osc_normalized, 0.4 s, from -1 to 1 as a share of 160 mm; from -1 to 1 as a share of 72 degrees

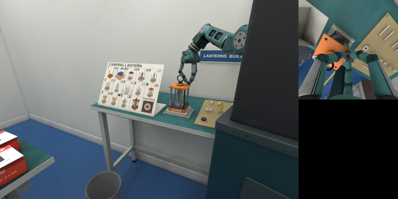R 314 445 180, 2 0 -100, 40 -92 0, 16, tips 0 -18 153, 13 8 151, -15 9 152. Base. Camera -408 41 370, 66 66 -35, 70 -72 -2

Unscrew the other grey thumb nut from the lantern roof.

[-0.002, -0.002, 0.066, 0.000, 0.000, -0.101, 0.75, 0.000, 0.000, 0.000, 0.009, 0.010, 0.011, -0.001, 0.000, 0.006, 0.000, 0.000, 0.000]
